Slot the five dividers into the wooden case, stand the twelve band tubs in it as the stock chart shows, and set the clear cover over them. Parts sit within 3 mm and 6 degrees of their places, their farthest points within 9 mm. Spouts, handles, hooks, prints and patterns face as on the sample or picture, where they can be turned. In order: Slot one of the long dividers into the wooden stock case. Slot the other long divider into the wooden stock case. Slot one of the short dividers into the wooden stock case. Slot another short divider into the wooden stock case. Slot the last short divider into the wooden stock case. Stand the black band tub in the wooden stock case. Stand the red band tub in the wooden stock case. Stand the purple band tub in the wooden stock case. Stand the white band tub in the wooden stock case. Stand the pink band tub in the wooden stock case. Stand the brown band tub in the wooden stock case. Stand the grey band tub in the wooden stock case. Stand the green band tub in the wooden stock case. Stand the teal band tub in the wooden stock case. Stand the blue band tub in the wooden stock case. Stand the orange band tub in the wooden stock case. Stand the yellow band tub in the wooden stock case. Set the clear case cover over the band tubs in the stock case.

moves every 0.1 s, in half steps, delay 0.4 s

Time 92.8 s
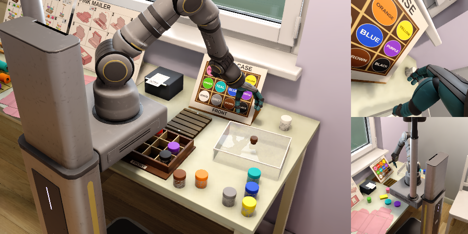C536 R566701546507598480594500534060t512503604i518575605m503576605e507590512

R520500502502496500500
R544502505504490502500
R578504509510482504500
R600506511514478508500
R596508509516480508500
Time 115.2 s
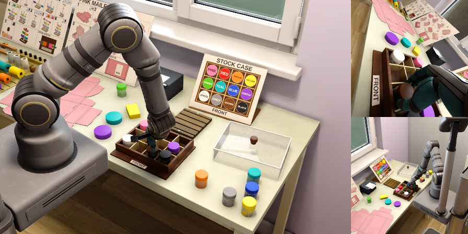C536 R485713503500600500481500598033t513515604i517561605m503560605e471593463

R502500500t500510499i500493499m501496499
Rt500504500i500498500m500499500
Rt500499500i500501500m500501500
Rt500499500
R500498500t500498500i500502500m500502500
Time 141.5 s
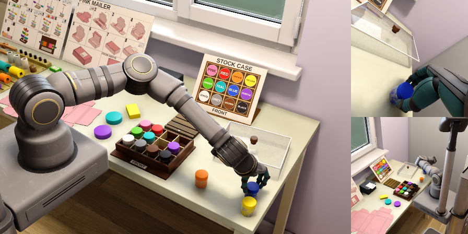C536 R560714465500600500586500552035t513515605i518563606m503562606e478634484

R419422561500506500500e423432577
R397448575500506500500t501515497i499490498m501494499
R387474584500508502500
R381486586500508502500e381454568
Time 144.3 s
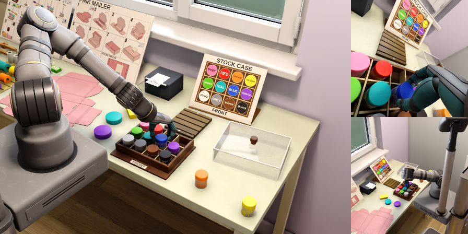C536 R492710514499600498593502537033t513516604i518561605m503561606e408615512

hold
Rt500511498i500493499m500495499
R500500500t500504500i500498500m500498500
Rt500499500i500501500m500501500
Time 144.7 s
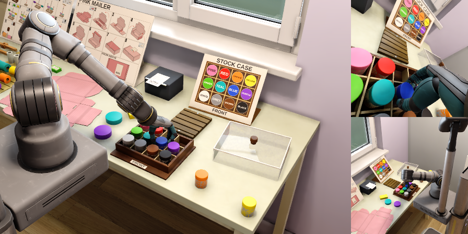C536 R492713514499600499593502537033t513515604i518561605m503561606e408618513

Rt500499500i500501500
R502498498t500499500i500502500m500502500
R502494498t500498500i500502500m500503500
R502476498t500495500i500506500m500507500
R506456494t500490500i500511500m500512500
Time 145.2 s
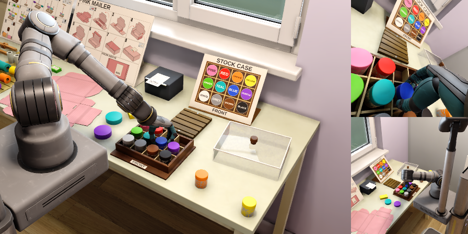C536 R492713514499600498593502537036t513514605i518562606m503561606e408618513

R528444470i500511500m500511500
R551448439
R575466415
R587486399502500500500
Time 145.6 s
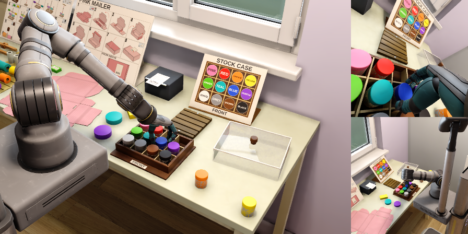C536 R492711514499600498593502537044t513510605i518566606m503567606e408617513

R593500393502500498500
R592506391
R587516399502500498500
R575526411
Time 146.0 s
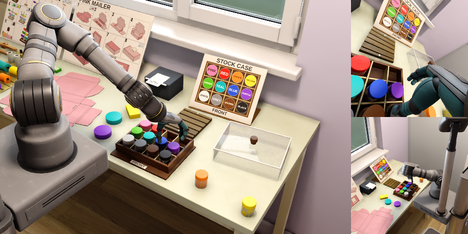C536 R502702503499600499593502537060t513503605i518575606m503576606e415612512

R553534435
R531536462
R514526484
hold
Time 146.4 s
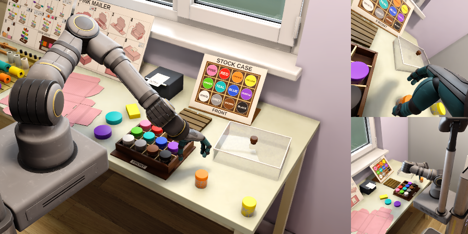C536 R518704484500600500593500537060t513503605i518575606m503576606e437620513

hold
hold
R500514500t500502500i500498500m500498500
R500528500500502498500t500507500i500493500m500492500
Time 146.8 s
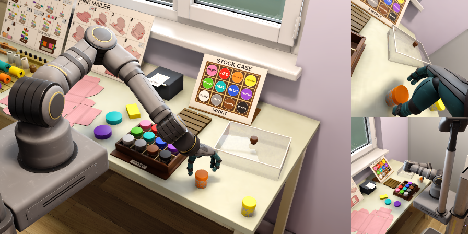C536 R524710477500600500593500537060t513503605i518575606m503576606e449627510

R500528500t500511500i500489500m500488500
R502518500t500511500i500489500m500488500
Rt500510500i500489500m500487500
R500498498t500510500i500494500m500494500
R500476500t500498500i500496500m500499499
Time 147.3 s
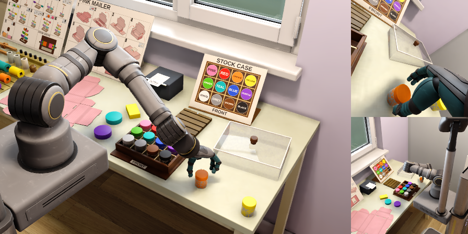C536 R523712477500600500593500536056t513505605i518573606m503573606e449628510

R498452506t500504499i500496499m500497498
R490426522t501509498i500493498m500495498
R479410544500502500500t501515497i499492498m500495499e436434511
R463422575500504500500t501510498i499495499m500497499e406436515
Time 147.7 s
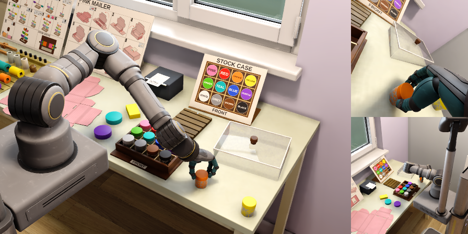C536 R524714477501600500593499536034t513514605i518561606m503561607e449630510

R449448601500504502500t500510498
R444474617500506502500t500509499i500495499
R442490621500506500500t500510499i500494499m501496499
R440498621500506500500t500511498
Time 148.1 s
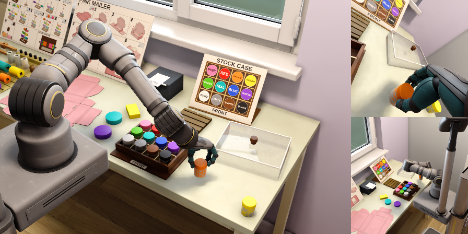C536 R522703480501600500593499535033t513514605i518560605m503560605e443621511

R440506619500506500500t501513498i500492498m501495499
R443518609m500495499
R449530593500504500500
R463536563
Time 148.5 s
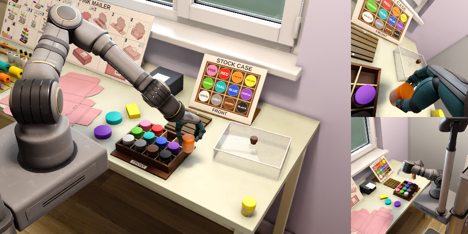C536 R512696500500600500595500532033t513514605i518560605m503560605e424612513

R478536534
R492526514
Rt501509498i499495499m500497499
hold
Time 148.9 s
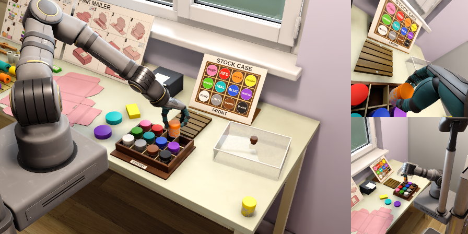C536 R502699520501600500596499529033t513515604i518560605m503560605e413608511

hold
hold
R502508498502500504500
R502518498502500506500
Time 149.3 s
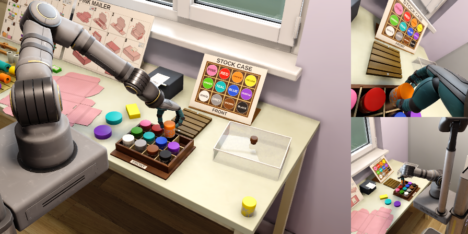C536 R499704525501600500596499528033t513515604i518560605m503560605e411611511

R502528498
R502532500
R502532500
R502530500
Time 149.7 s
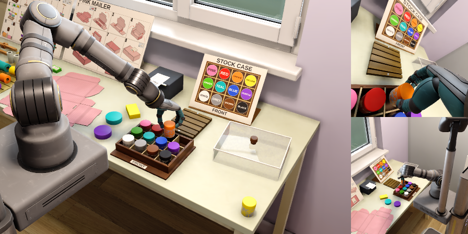C536 R499704525500600500596500529033t513514604i518560605m503560605e411611512

R502524498
R500518498
hold
hold
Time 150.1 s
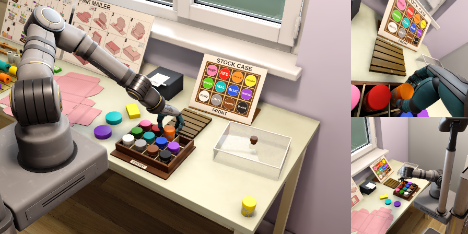C536 R499710525498600501596502528033t513514604i518560605m503560605e413616513

hold
R502500500t500507499i500496499
Rt500502500i500499500m500499500
R502498500t500499500i500501500m500501500
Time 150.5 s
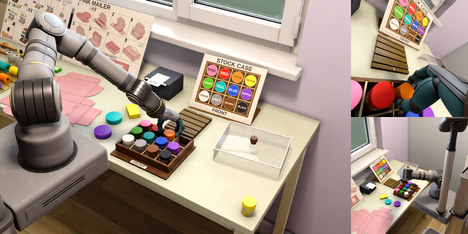C536 R499713524498600501596502528033t513514604i518560605m503560605e413619514

Rt500499500i500501500m500502500
Rt500498500i500502500m500502500
R502496500t500498500i500503500m500503500
R502476498t500495500i500507500m500507500
R506452492t500490500i500512500m500512500
R528440466500498500500t500492500i500511500m500511500
R551444433500496500500
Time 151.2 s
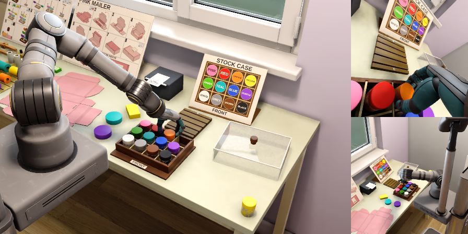C536 R499713525498600501596502528037t513512604i518562605m503562605e413619514

R575460403498494500500t500499500
R586476389500494500500m501501500
R592490383500492500500
R592500379500492498500
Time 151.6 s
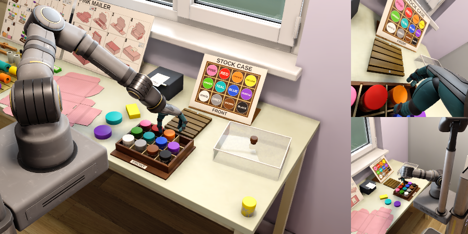C536 R500706523498600501596501529056t513504604i518573605m503573605e413614513

R592504379500492498500
R592504379500492498500
R592502379500492498500
R592500379500492498500e619536444
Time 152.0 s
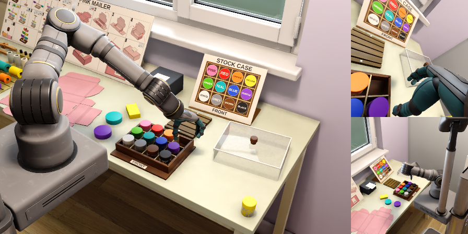C536 R515701504498600500595502533060t513503604i518575605m504576605e427616514

R592502379500492498500e617536428
R590508381500492498500e611542416
R584518387500494498500
R575528399500494498500
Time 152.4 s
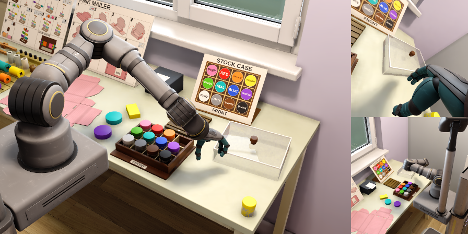C536 R531702482499600500593501538060t513503604i518575605m504576605e450623509

R555538427
R535538456
R516526482500500498500
R506512494
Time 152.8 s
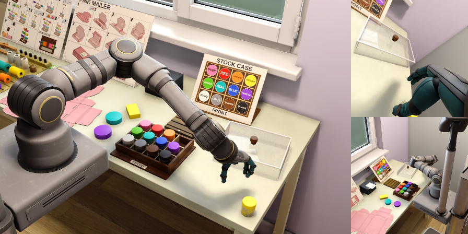C536 R548703460499600500590501543060t513503604i518575605m504576605e470630495

hold
hold
hold
R498514502t500507500i500494500m500494500
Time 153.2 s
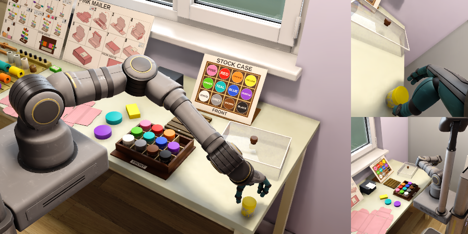C536 R556710450500600500590500544060t513503604i518575605m504576605e478635484

R498528502t500512500i500489500m500489500
R498528500t500513500i500488500m500488500
R500518500t500512500i500488500m500488500
Rt500510500i500489500m500489500
R500498500t500498500i500499500m500499500
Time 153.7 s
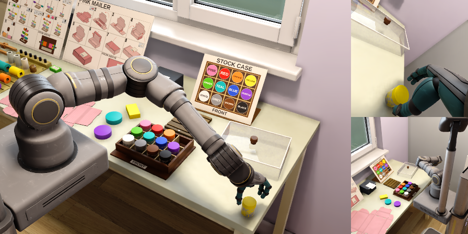C536 R556711450500600500590500544057t513504604i518574605m504574605e478636484

R498474502t501505499i500498499m500500499e494490510
R492444510t501511498i499495498m500498498e488476524
R477416536500502500500t501515497i499493498m500497498e469454548
R455408567500504500500t501513498m500496499e443440575
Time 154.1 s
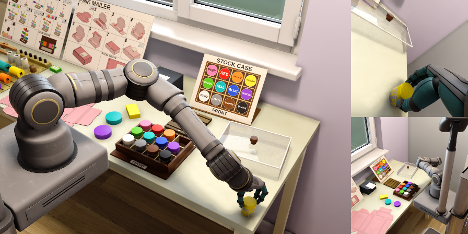C536 R556714450500600500590500544034t513515605i518561606m504561606e479637483

R433428599500508502500t501514497i500491498m500494499e415440593
R422456619500508502500e397452595
R416480629500510502500e383464590
R414494631500510500500e373468578
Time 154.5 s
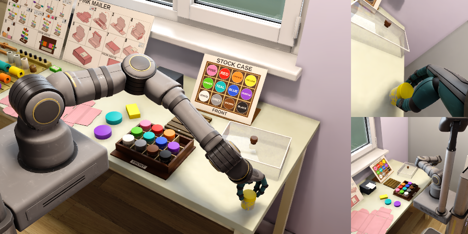C536 R554706452501600500590499544033t513516604i518561605m504562605e476633487

R412500631500510500500e371476562
R412502629500508500500
R412502629500508502500
R414504627500508502500
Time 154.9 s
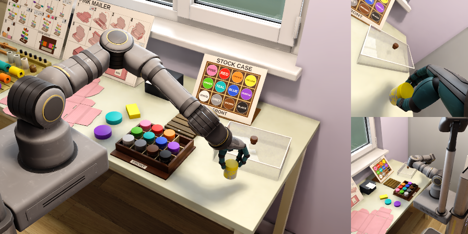C536 R541696472500600500592500539033t513516604i518561605m503562605e459624504

R416514621500508502500
R423524607500508500500e408492501
R445534577500506500500
R467538546
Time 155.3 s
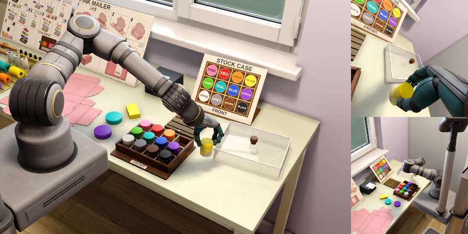C536 R525696496501600500594499534033t513516604i518561605m503562605e435619513

R486530520
hold
hold
Rt500513497
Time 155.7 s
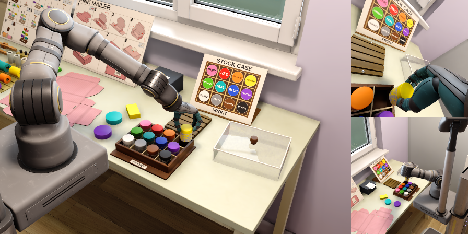C536 R511700515501600500596499529033t513516604i518561605m503562605e418617514

hold
R502500500
R500508500500500502500
R500516498498500504500
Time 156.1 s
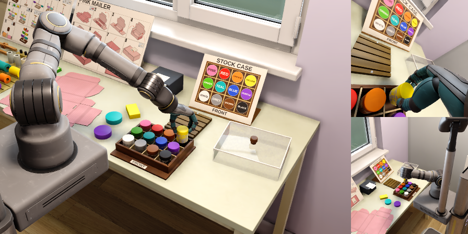C536 R509704518500600500596500528033t513516604i518561605m503562605e417619515

R500526498
R500532498
R500532500
R502530498
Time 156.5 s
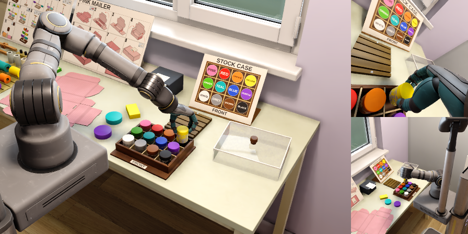C536 R509704518500600500596500529033t513516604i518561605m503562605e417619515

R502524500
R502518500
hold
hold
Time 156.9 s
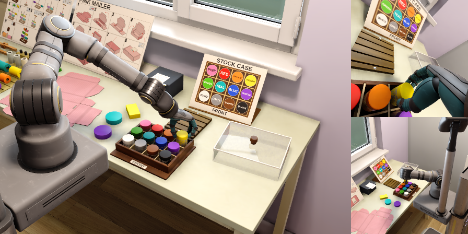C536 R509710518499600499596502528033t513516604i518561605m503562605e418622515

hold
Rt500507499i500496499m500497499
R500500498t500501500i500500501m500500501
Rt500499500i500501500m500501500
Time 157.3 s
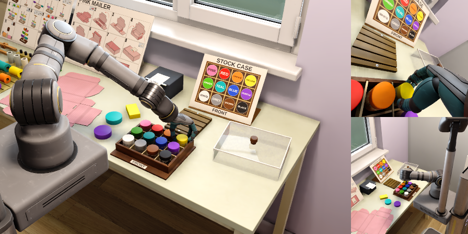C536 R509713518499600499596502529033t513516604i518561605m503561605e419625516

R500500500500500502500t500499500i500502500m500502500
R502500500t500498500i500502500m500502500
R502496500t500497500i500503500m500503500
R502476498t500496500i500503500m500504500
R508456498500502500500t500498500i500503500m500504500
R538440495500506500500
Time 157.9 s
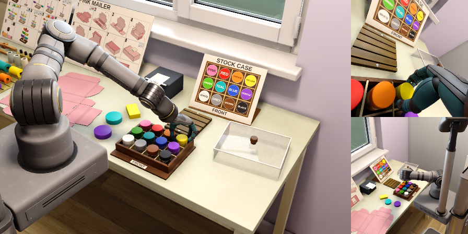C536 R509713518498600499596502529037t512514604i518563605m503563606e419625516

R572440493500510500500i500502500
R606448489500514498500e576488493
R626462486500516498500
R636474486500516498500
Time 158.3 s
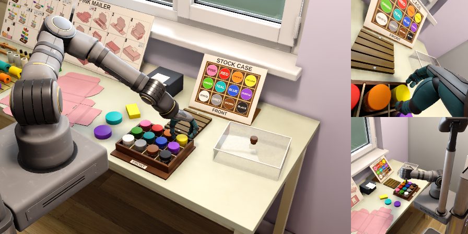C536 R510708518498600499596502528044t512511604i518566605m503567606e419622515

R638480486502518498500
R638484486502518498500e602552475
R636486486502518496500
R628500486500516496500
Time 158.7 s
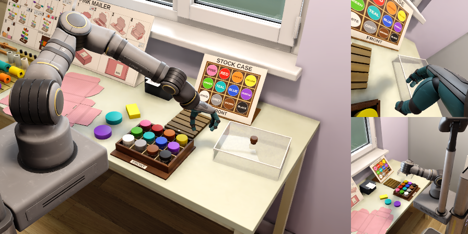C536 R529699516498600499598502519045t512511604i518568605m503568606e431618514

R612516488502514498500
R580530491502510498500
R546536495
R520526500
